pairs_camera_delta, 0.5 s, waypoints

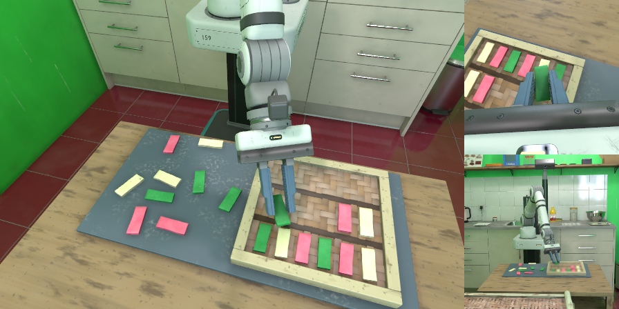R 75 80 446, 12 99 3, -99 12 -8, 21. Camera 1242, -2 -68 -73

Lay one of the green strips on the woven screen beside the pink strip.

position x=+52 y=-6 z=+12 rotation rx=+0.4 ry=+9.7 rz=+10.7 grip=-4
